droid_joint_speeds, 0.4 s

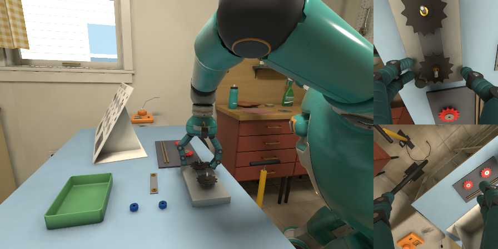R joints 135 64 -67 87 116 -115 -29, 478 -167 341, 0 0 -100, 0 100 0, 126, tips 0 -75 146, 12 74 147, -12 74 147. L joints 126 80 -104 123 -80 70 88, 433 224 58, 1 0 -100, 92 39 1, 72, tips 0 48 146, 12 -42 147, -12 -42 146. Torso joints 400. Base. Camera 253 725 318, 40 -88 -26, -91 -42 3

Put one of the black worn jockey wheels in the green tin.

[0.00, 0.00, 0.00, 0.00, 0.00, 0.00, 0.00, 0.00, 0.000, 0.000, 0.000, 0.000, 0.000, 0.000, 0.000, 0.000, 0.000, -0.02, -0.01, -0.01, 0.00, -0.02, -0.02, 0.01, 0.48, 0.000, -0.013, -0.001, 0.000, 0.001, 0.000, 0.000, 0.001, 0.000, 0.000, 0.000, 0.000, 0.000]
